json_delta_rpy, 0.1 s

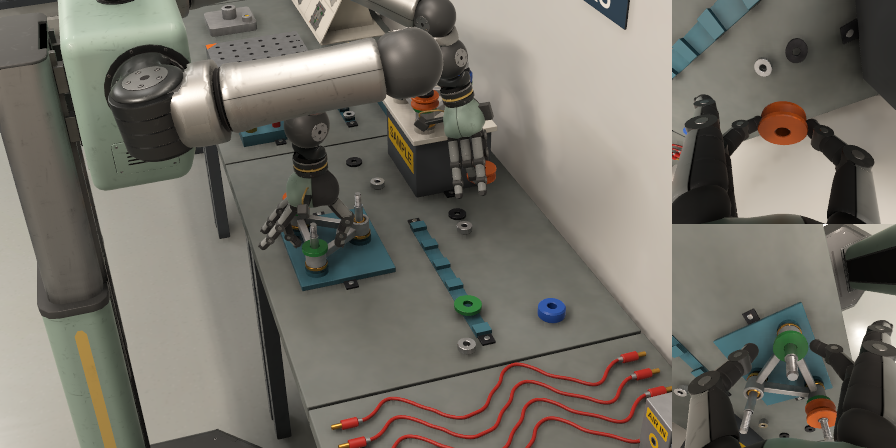R 320 -53 91, 1 0 -100, -94 34 -1, 60, tips 0 -40 145, 23 95 135, 0 38 146, -23 98 133. L 664 25 125, 24 -16 -96, 56 83 0, 44, tips 0 32 144, 23 -84 143, 0 -30 146, -23 -84 143. Base. Camera 45 -1434 1067, 18 81 -56, 96 -26 -6

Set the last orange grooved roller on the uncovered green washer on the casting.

{"right": {"position": {"x": 10.7, "y": -18.6, "z": 1.4}, "rotation": {"roll": 0.0, "pitch": 0.0, "yaw": 1.4}, "grip": 0.48, "index": {"index_x": 0.0, "index_y": 3.3, "index_z": -3.4}}, "left": {"position": {"x": -21.6, "y": -3.9, "z": 6.7}, "rotation": {"roll": 0.0, "pitch": 0.6, "yaw": -1.2}, "grip": 0.23}}
